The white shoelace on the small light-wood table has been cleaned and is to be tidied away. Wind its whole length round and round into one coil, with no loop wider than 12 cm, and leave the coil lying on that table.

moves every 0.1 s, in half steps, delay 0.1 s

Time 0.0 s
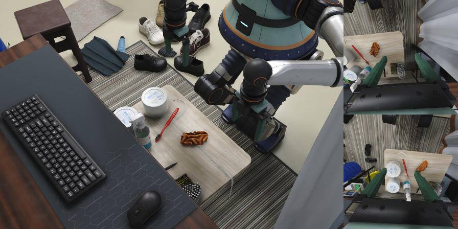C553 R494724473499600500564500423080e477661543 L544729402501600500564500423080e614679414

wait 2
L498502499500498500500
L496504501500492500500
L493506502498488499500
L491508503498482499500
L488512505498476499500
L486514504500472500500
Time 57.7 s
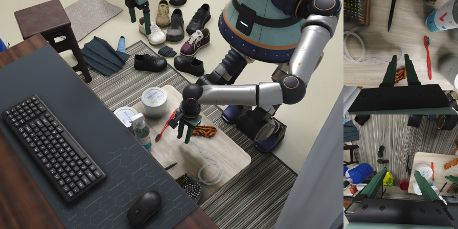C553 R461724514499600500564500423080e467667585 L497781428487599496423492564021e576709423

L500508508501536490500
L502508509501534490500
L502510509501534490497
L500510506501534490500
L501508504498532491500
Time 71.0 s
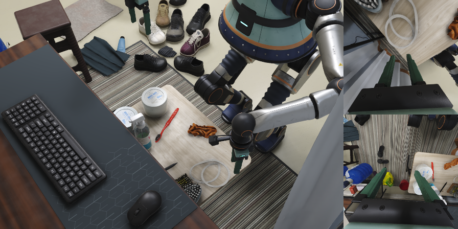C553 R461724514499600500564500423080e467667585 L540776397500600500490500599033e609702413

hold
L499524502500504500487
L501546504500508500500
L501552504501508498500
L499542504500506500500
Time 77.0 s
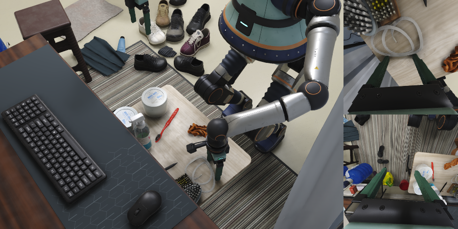C553 R461724514499600500564500423080e467668585 L524788402499600499472500596065e591709417

L520500516501504498500
L523498515
L525492516
L524482518
L522468519502500501503
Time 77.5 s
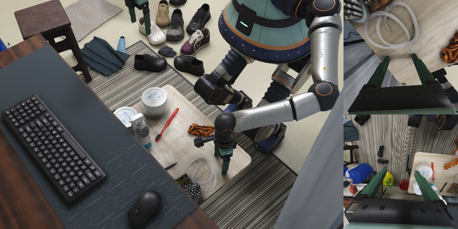C553 R461724514499600500564500423080e467668585 L530787406500600499475501597064e598708415

L522450525502494501500
L519436533500488500500
L519430543500482500500e527466493
L519432547500478500500
L517442547501478498500
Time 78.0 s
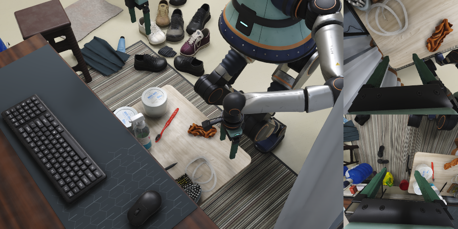C553 R461724514499600500564500423080e467667585 L535773413499600499467500594067e606701413

L513454539502478499500
L508474523502486499500
R500500500
L499500502
hold
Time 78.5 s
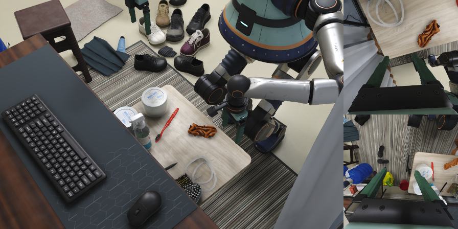C553 R461724514499600500564500423080e467667585 L538763421500600500453500588067e609698413

L499502498500502500482
L494504479500504500500
L486506456500508500460
L476512432500508500468
L469518414500508500460
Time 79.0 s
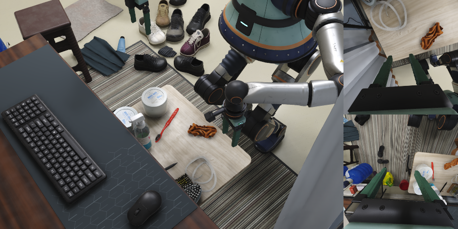C553 R461724514499600500564500423080e467667585 L536764415500600500457500590043e608698413

L467524407500510500461
L466530402499510502500
L466536404497510503500
L469542409495510503500
L472546425493508504500
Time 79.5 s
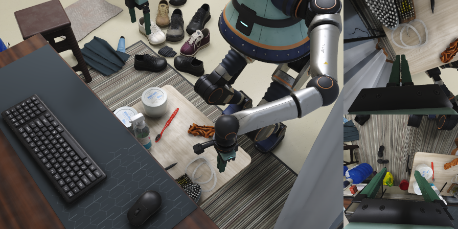C553 R461724514499600500564500423080e467667585 L527772390500600500465500594000e595701414

L478552439489506507500
L485552460489502507500
L489548480492500506500
L493538494494500505500
L499528498
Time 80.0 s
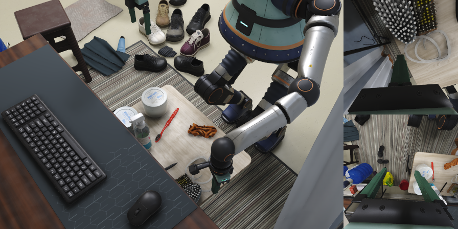C553 R461724514499600500564500423080e467667585 L522784379495600495468503595000e585708418

L495514503
L491504510
L490500514
L489500516501500498500
L489502516
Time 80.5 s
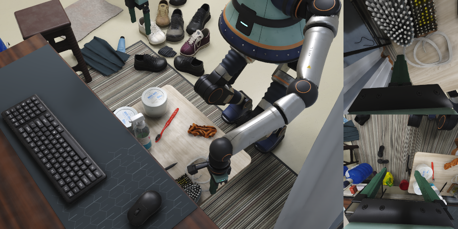C553 R461724514499600500564500423080e467667585 L521788381494600493468504595000e584709419

L490500514
L493500510502500501500
L493500508
L500500500
L507500492
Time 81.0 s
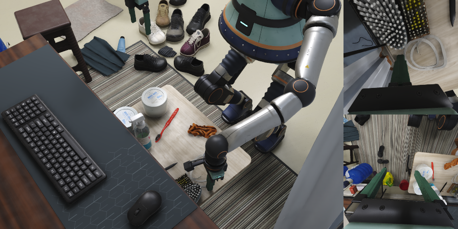C553 R461724514499600500564500423080e467667585 L518788384495600494468504595000e583709420

L510496486
L511490484498500499500
L510476486
L512462493502500499524
L517448507506498495500
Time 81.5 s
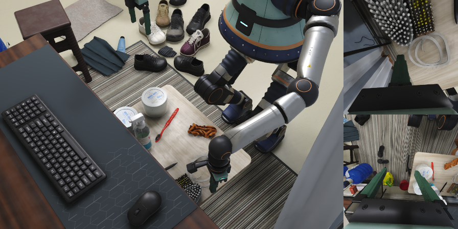C553 R461724514499600500564500423080e467667585 L521785381495600494468504595000e584708419

L525438520508496494540
L537434538508494494500
L551438555506492495538
L559446568503490497500
L564456573502490499500e587476488
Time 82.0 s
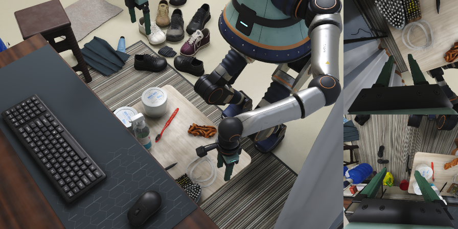C553 R461724514499600500564500423080e467667585 L531768390499600499463501593044e596701414

L567468578502490499500e581480495
L565478578502490499500e577484500
L555488567502490499500
L545494551502492499500
L525496528
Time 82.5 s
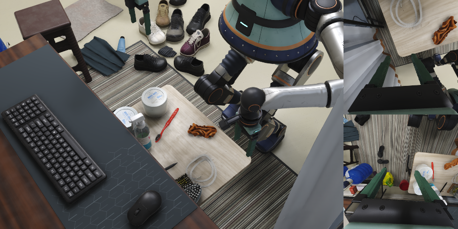C553 R461724514499600500564500423080e467668585 L547761408500600499455501589060e617696413

L509500511502498499500
hold
hold
L484504504500484500485
L470510510500468500465
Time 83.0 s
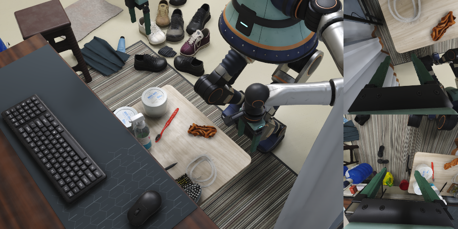C553 R461724514499600500564500423080e467668585 L549761411500600500453500588060e621696413

L456516514500462500500
L449520516499464502460
L442526518499464502462
L440532520500462500500
L438536519500462500500
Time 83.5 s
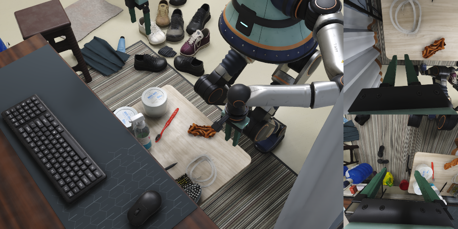C553 R461724514499600500564500423080e467668585 L536766415500600500425500567016e609698413

L439538517500464500500
L442544518499464502500
L447546518499462502500
L456546514499464502500
L461544511500468500500
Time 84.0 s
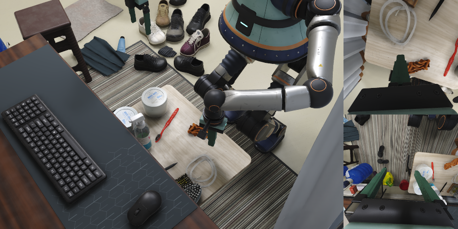C553 R461724514499600500564500423080e467668585 L522776420500600500408500540000e592705415

L478542504500476500500
L492536498499484502500
L498528493
L497518491
L497510489500500500500
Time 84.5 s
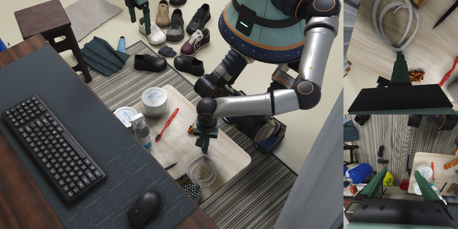C553 R461724514499600500564500423080e467668585 L516787420500600500402500521000e586710418

L498504485
L497500482
L497500482
L496498486
L498498491
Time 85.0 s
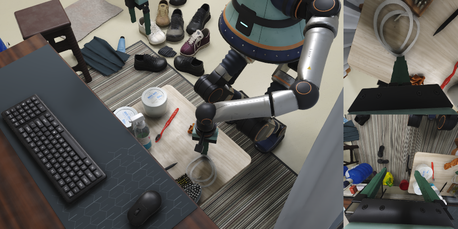C553 R461724514499600500564500423080e467668585 L516788417500600500402500521000e585711419

L499500502
L503500511
L504496520
L506488521
L506472523
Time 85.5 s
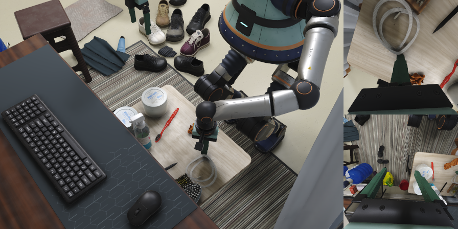C553 R461724514499600500564500423080e467668585 L516787419500600500402500521000e586710419

L508456523500500500524
L519442520
L533434516500500500540
L545432517500500500532e542464483
L551432519501500498539e548464485
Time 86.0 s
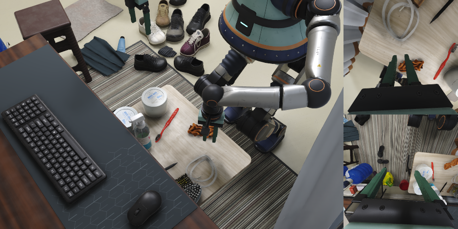C553 R461724514499600500564500423080e467668585 L522773424499600499402500521026e591705416

L553444518e545470488
L552456515
L541470510
L524482505
L512494503
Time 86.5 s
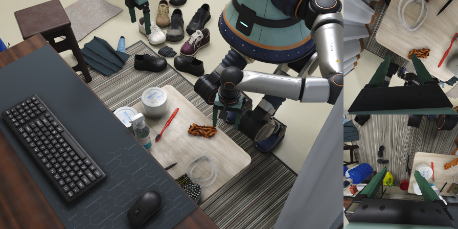C553 R461724514499600500564500423080e467668585 L534761427500600499402500521060e604698413

hold
hold
hold
L496506493500516500510
L490514485500532500518
L488524478500536500500
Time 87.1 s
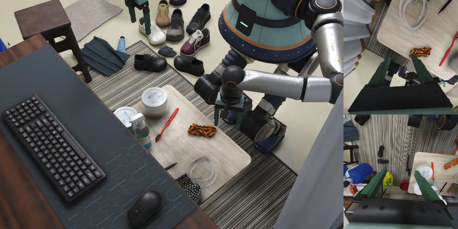C553 R461724514499600500564500423080e467668585 L534761427500600500403500526065e605698413

L487530473500536500500
L484536470500538500500
L482542470500538500500
L484548468500538500500
L484548468499536502500
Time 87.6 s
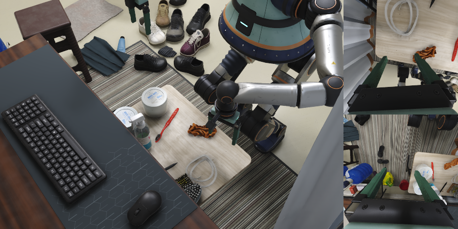C553 R461724514499600500564500423080e467668585 L530770420501600500418500557078e601701413

L485550473499532502500
L487550475498524499500
L489550482498516499500
L491542487499508502500
L494532492
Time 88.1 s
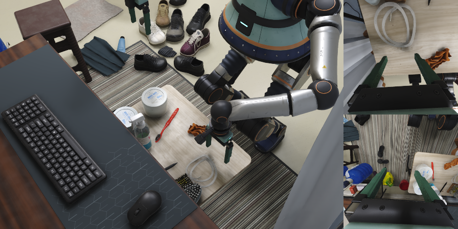C553 R461724514499600500564500423080e467668585 L527783413501600500435500576078e596706415

L492520491
L489510488500496500500
L486504483500494500500
L483500480500494500500
L482500482
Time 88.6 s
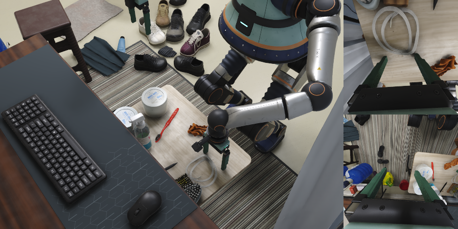C553 R461724514499600500564500423080e467668585 L524788410500600500435500576078e593709416

L491498483498506499500
L498500485498520501495
L501500484499530502500
L503500482500534500495
L503500484500534500493
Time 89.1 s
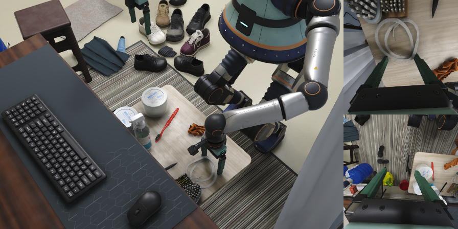C553 R461724514499600500564500423080e467668585 L522788406500600500441500581073e591709417

L504500487500532500500
L509500497500520500503
L514498508
L518500518
L520500518500496500500
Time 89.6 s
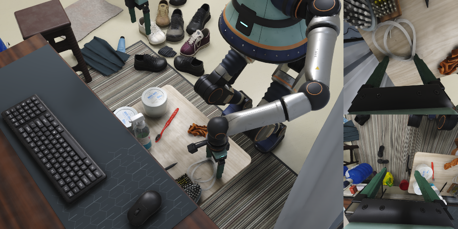C553 R461724514499600500564500423080e467668585 L523788403500600500463500593069e592709416

L519496520
L520492518
L520480518
L519464520501500498500
L522448525501498498500
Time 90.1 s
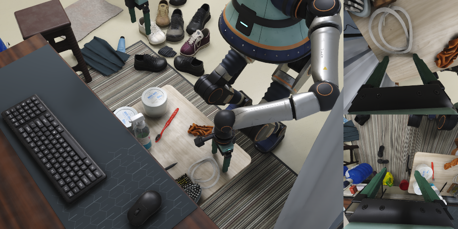C553 R461724514499600500564500423080e467668585 L529786409499600500462500592069e599707415

L522436532500496500500e528466491
L525432537500494500500
L526432539502492501500
L526438539502490499500
L523446536501490498500
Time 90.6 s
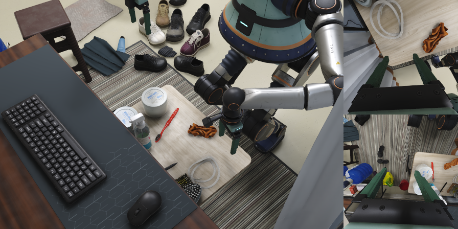C553 R461724514499600500564500423080e467668585 L535769417499600500458500591069e607700413

L514468523
hold
hold
hold
L494506498502484501481
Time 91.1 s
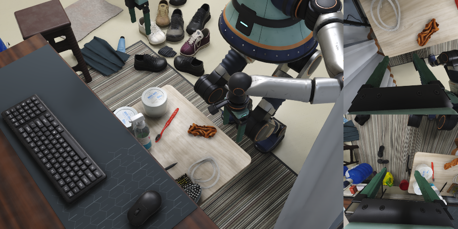C553 R461724514499600500564500423080e467668585 L539762422500600500454500589069e610697413

L487514494500468500460
L479524492500464500460
L474532488500464500460
L470538487500462500460
L469542486500462500460
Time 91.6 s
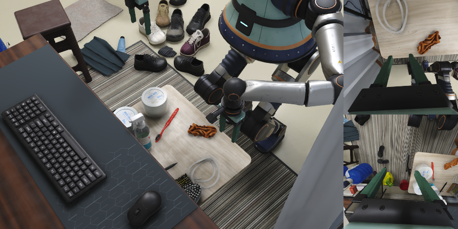C553 R461724514499600500564500423080e467668585 L535766421500600500433500574041e606699413

L470544487499466502500
L474546488499470502500
L478548491500476500500
L479548494500484500500
L487542494499492502500
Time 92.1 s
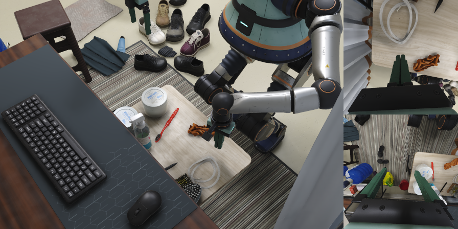C553 R461724514499600500564500423080e467668585 L527779418500600501414500551000e597705415

L493538494
L497528491
L495520490498500499500
L491508487
L491502483500500500500
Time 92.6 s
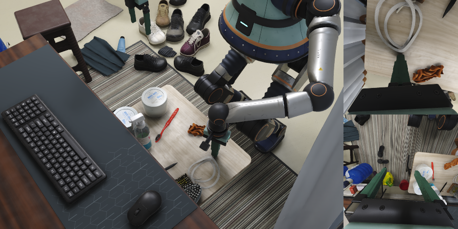C553 R461724514499600500564500423080e467668585 L525787416500600500412500548000e594709416

L491500483
L490500485
L491498487
L495498488
L501500498
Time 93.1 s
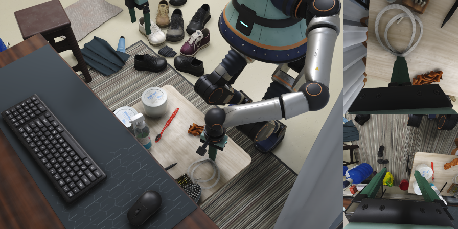C553 R461724514499600500564500423080e467668585 L522788411500600500412500548000e592710417

L504500507
L507498512
L509494517
L511486520
L512472522500500500520e515480492
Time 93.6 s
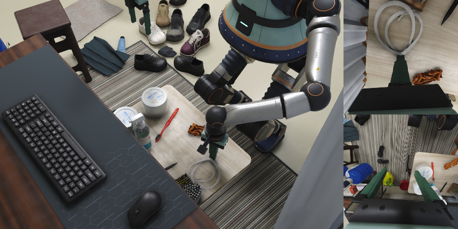C553 R461724514499600500564500423080e467668585 L523788413500600500412500548000e593709416

L516456524
L520442525500500500540
L524432530500500500533
L530430532501500498540
L536434534501500498535
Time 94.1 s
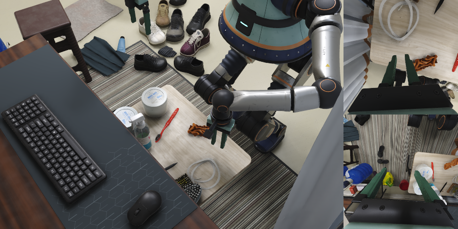C553 R461724514499600500564500423080e467668585 L527777419499600499412500548023e599703414

L536440532
L532454526
L523470519
L511484512
hold
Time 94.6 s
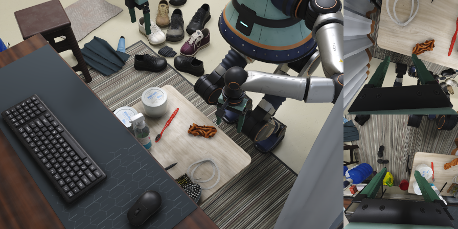C553 R461724514499600500564500423080e467668585 L537760427500600499412500547062e607698413

hold
hold
hold
hold
hold
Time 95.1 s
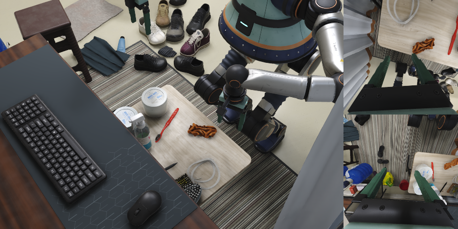C553 R461724514499600500564500423080e467668585 L537760428500600500412500547062e607697413

hold
hold
hold
hold
hold
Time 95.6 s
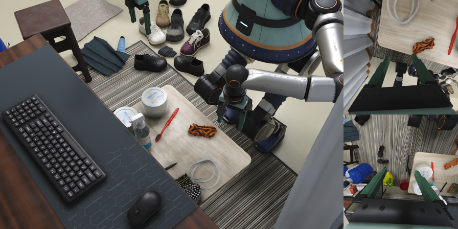C553 R461724514499600500564500423080e467668585 L537760428500600500412500547062e607697413

done
